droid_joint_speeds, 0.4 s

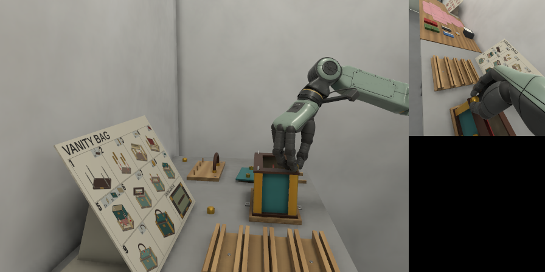R joints -6 21 87 24 -78 -35, 668 164 156, 0 3 -100, 72 69 2, 11, tips 19 40 148, 31 71 150, 7 70 149, -14 52 67. Torso joints 784. Base. Camera 746 968 373, 19 -97 -18, -98 -19 -1

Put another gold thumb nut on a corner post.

[-0.06, -0.07, 0.11, -0.19, 0.09, 0.34, 1.00, -0.003, -0.002, 0.001, 0.000, 0.000, 0.000, 0.000, 0.000, 0.000, 0.000, 0.000, 0.000, 0.000, 0.000, 0.000, 0.000]
